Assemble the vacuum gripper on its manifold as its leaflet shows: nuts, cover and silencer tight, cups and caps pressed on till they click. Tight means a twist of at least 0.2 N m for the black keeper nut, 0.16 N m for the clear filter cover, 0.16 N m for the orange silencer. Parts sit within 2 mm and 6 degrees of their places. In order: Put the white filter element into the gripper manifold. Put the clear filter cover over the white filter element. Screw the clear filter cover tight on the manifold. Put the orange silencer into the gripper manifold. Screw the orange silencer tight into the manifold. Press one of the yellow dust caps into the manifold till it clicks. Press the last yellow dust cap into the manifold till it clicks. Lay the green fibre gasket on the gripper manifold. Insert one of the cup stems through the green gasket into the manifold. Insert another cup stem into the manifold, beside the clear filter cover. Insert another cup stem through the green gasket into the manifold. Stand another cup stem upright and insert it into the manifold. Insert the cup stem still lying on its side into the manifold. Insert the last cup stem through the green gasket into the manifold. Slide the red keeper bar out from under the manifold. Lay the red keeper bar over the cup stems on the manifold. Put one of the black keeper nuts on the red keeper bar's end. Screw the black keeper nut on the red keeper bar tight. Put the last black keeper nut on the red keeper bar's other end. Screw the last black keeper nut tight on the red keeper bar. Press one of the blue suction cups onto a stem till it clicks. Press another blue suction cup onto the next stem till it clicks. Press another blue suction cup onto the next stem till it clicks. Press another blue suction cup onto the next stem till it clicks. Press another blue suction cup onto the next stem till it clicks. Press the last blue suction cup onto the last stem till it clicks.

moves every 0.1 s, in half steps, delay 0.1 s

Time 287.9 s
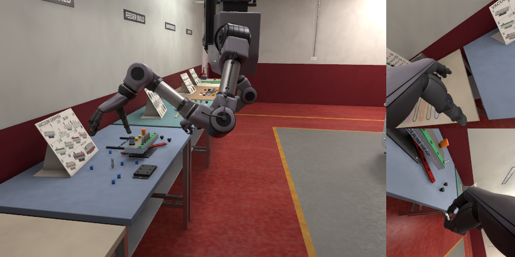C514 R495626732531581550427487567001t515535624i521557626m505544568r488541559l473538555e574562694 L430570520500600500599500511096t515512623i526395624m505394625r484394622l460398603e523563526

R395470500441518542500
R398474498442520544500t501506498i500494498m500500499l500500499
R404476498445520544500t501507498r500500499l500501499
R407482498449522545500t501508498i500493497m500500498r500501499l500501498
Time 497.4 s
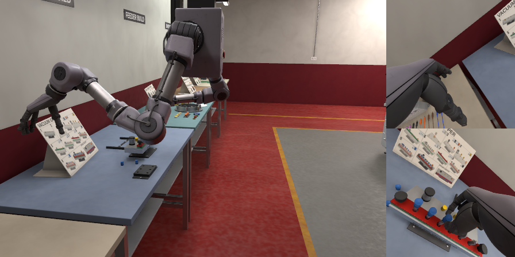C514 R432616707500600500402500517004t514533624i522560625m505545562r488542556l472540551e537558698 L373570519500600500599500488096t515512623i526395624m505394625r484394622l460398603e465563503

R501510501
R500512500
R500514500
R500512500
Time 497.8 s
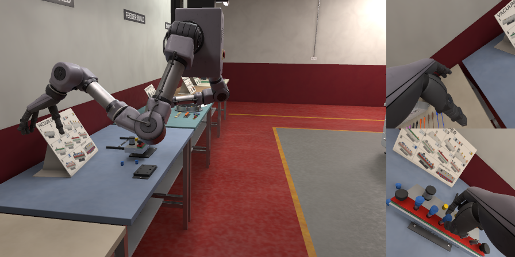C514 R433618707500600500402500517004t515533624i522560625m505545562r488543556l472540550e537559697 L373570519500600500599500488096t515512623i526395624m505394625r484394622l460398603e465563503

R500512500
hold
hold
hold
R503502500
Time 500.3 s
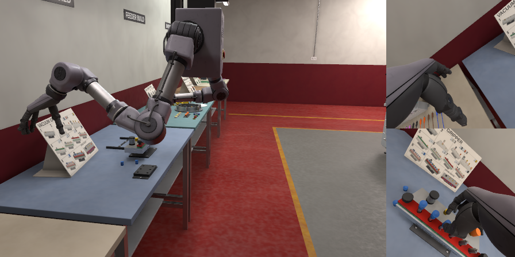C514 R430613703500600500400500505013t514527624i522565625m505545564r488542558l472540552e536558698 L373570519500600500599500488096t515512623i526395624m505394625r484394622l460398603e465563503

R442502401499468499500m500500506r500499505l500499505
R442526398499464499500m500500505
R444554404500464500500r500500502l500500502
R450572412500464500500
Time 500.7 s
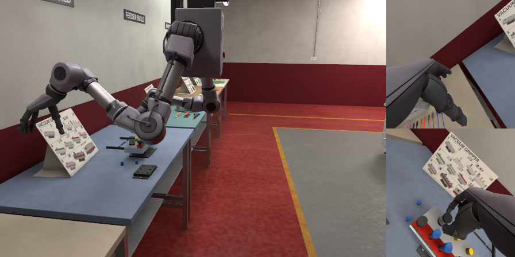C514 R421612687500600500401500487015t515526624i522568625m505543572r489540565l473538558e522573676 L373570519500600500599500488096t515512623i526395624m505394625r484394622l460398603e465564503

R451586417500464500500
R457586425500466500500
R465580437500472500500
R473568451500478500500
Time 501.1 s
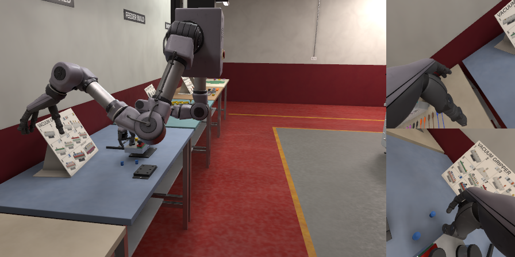C514 R409629667501600500409500459015t515525624i522568625m505543574r489540566l473538559e507577658 L373570519500600500599500488096t515512623i526395624m505394625r484394622l460398603e465564503

R484548471501488501500
R493530487501494501500
R499514496
hold
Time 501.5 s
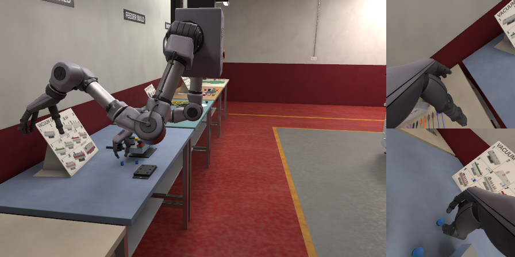C514 R405640660500600500414501450015t515525624i522568625m505543574r489540566l473538559e500577653 L373570519500600500599500488096t515512623i526395624m505394625r484394622l460398603e465563503

hold
hold
R500506500
R500516500
R500528500
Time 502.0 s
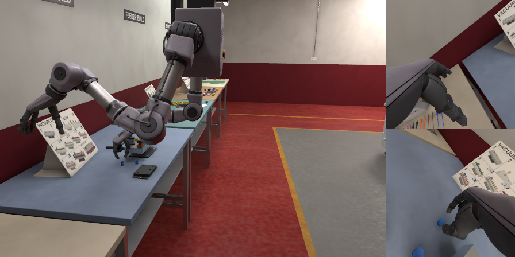C514 R405641660500600500414500449015t515525624i522568625m505543574r489540566l473538559e500577653 L373570519500600500599500488096t515512623i526395624m505394625r484394622l460398603e465563503

R501536501
R501532501t500504500i500496500
R500520500t500507500i499493500
R499510499t500510500i499490500
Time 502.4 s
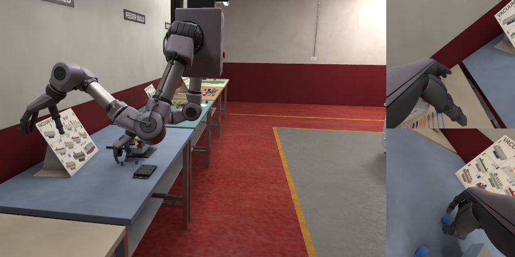C514 R405647660500600500414500449015t515525624i522568625m505543574r489540566l473538559e499577653 L373570519500600500599500488096t515512623i526395624m505394625r484394622l460398603e465563503

Rt500501500i500499500
R500502500t501506499i500494498m500500498r500500498l500500499
Rt501511496i499489495m500500497r500500497l500500497
Rt501514496i499487495m500500497
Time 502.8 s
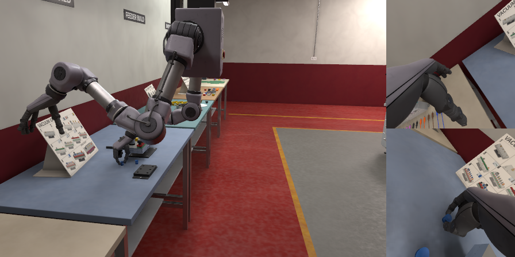C514 R405649660500600500414500449006t515531624i522562625m505543574r489540566l473538559e498577653 L373570519500600500599500488096t515512623i526395624m505394625r484394622l460398603e465563503

Rt502514496i499487496m500500497r500500497
R500498500t503513496m500500497r500500497l500500498
R500490503m500500497l500500498
R503476506500504500500i499487495m500500497r500500497l500500498
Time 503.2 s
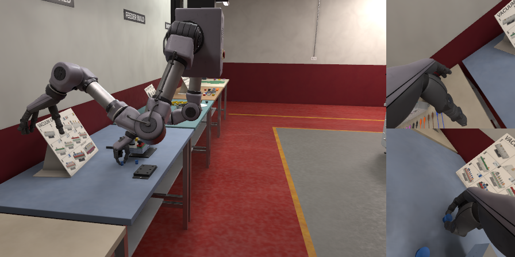C514 R405649660500600500414500449003t514534623i522560625m505543570r489540562l473538556e498577653 L373570519500600500599500488096t515512623i526395624m505394625r484394622l460398603e465563503

R508452517500510500500m500500497l500501498
R515426527500516500500
R520404542500522500500t504512496m500500497r500501498l500501498
R526388550499528499500
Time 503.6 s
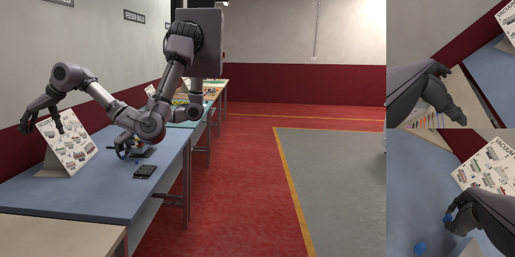C514 R406640663500600500411500455003t514534623i522560625m505543566r489540559l473539553e503577654 L373570519500600500599500488096t515512623i526395624m505394625r484394622l460398603e465563503

R530386557499530499500
R532392563500530500500m500501499r500501498l500501499
R538414574500530500500
R544438590499532499500
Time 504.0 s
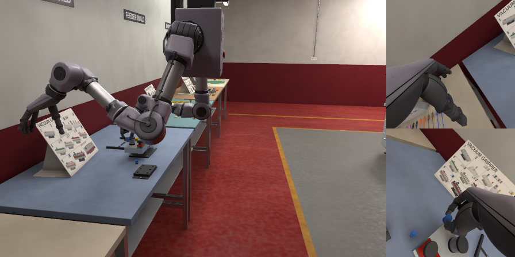C514 R412617674500600500403500474003t514533623i522560625m505543564r488541557l472539552e513577663 L373570519500600500599500488096t515512623i526395624m505394625r484394622l460398603e465563503

R553466605499532499500
R558486616500532500500
R561502619500530500500t504511497i499489496m500501499r500501500l500500499
R558512613500528500500t503507499i499493498
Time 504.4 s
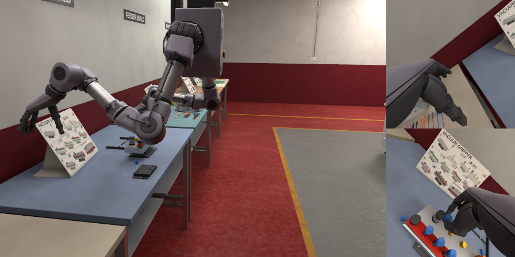C514 R423608695500600500400500497004t514533623i522560625m505544563r488542556l472540551e527566690 L373570519500600500599500488096t515512623i526395624m505394625r484394622l460398603e465563503

R549522595500526500500t503504499i500496498
R538530572500520500500t502506498i499495498m500500501r500500501l500500501
R523530542501512501500t502507498
R511522520501506501500t501507498i499493498
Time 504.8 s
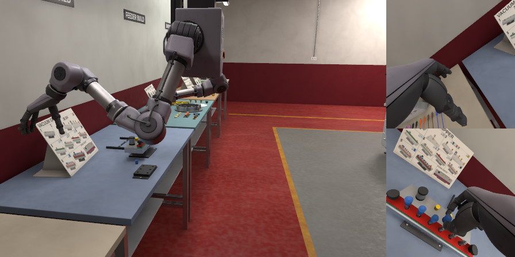C514 R433612714500600499401501514006t516532624i522560625m505545563r488543556l472540551e537547711 L373570519500600500599500488096t515512623i526395624m505394625r484394622l460398603e465563503

R503512506t501508498m500500499r500500499
Ri499492498l500500499
R500500500
Rt501509498i499491497
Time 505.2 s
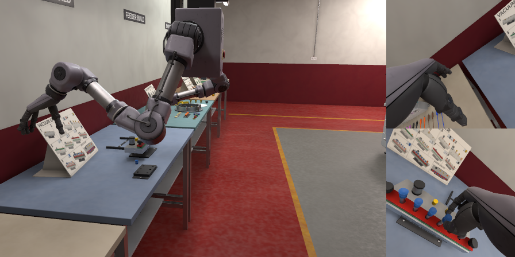C514 R434615717500600500401500517005t516533624i522561625m505545563r488543556l472540551e538547710 L373570519500600500599500488096t515512623i526395624m505394625r484394622l460398603e465563503

Ri499490497
R500504500t501510497
R499506499t502511497
R499508499
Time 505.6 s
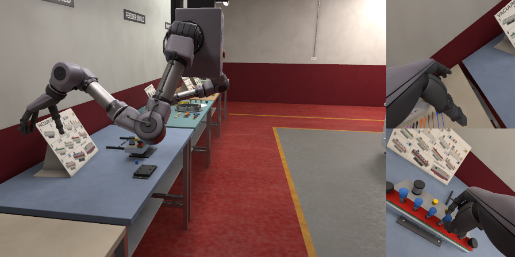C514 R434615717500600500401500517005t515533624i522560625m505545562r488543555l472540551e538548710 L373570519500600500599500488096t515512623i526395624m505394625r484394622l460398603e465563503

R500510500i499489496
R500512500
R500514500t503511497
R500512500i499488496
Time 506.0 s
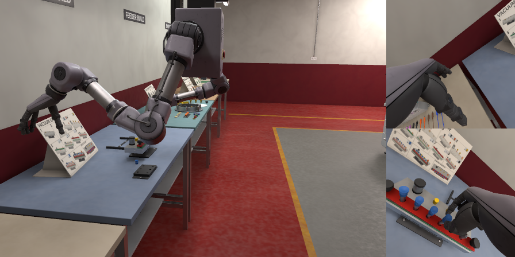C514 R434617717500600500401500517005t515533624i522560625m505545562r488543555l472540551e537550708 L373570519500600500599500488096t515512623i526395624m505394625r484394622l460398603e465563503

R501512501t503512496
Rt503514495i499487495
R503510500t503516495i499487495
hold
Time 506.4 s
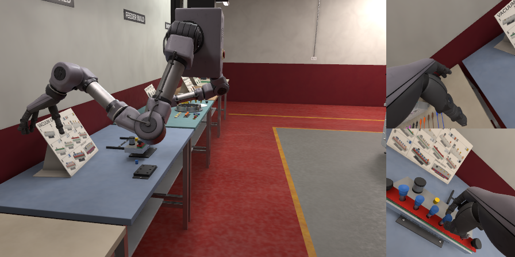C514 R434619717499600500401499517005t515532624i522559625m505545562r488543555l472540551e537551707 L373570519500600500599500488096t515512623i526395624m505394625r484394622l460398603e465563503

Rt503515495
R503508500
R503502500
R503496500
R503496500
hold
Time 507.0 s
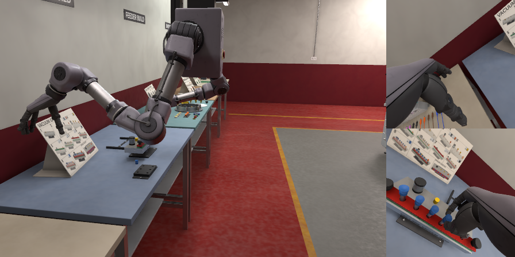C514 R434618717500600500401500517005t515533624i522559625m505545562r488543555l472540551e537551707 L373570519500600500599500488096t515512623i526395624m505394625r484394622l460398603e465564503

hold
R500498500500498500500t502512497i499490497
R500498500500496500500t501504499i500497499
R500498500500494500500t500499500i500501500
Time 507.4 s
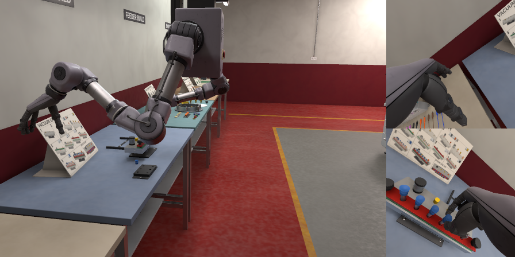C514 R434618717500600500401500516005t515533624i522560625m505545562r488543555l472540551e537550707 L373570519500600500599500488096t515512623i526395624m505394625r484394622l460398603e465563503

R500500500500492500500
R499500501499492499500t500499500
R500498500499494499500t500499500i500501500
R499492499500496500500t500497500i500503500
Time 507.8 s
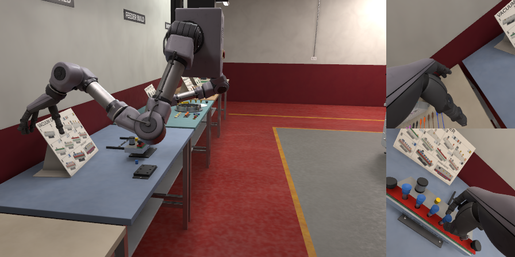C514 R434618717500600499401500511008t514530624i522561625m505545562r488543555l472540551e537549709 L373570519500600500599500488096t515512623i526395624m505394625r484394622l460398603e465563503

R500486492503496500500t500499500i500501500
R499476473506492500500t500496500i500504500m500499502r500499502l500499502
R498470449510484502500i500504500m500499506r500499505l500499504
R498472414515474505500i500504500r500499506l501498506
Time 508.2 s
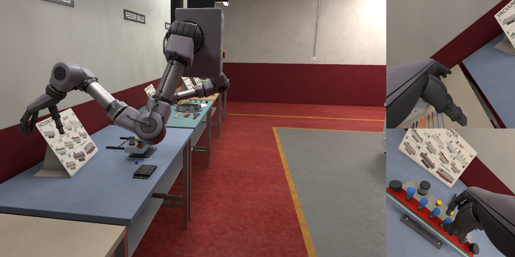C514 R434614713500600502400500506012t514528624i522564625m505544563r488542556l472539552e538548710 L373570519500600500599500488096t515512623i526395624m505394625r484394622l460398603e465563503

R498478388521466505500i500503500m500500506r500499505l500498505
R498486370524462508500t501499500m500500506r500499505l500499504
R496498366524458510500m500500505r500499504l500500503
R499524377522458512500r500499503
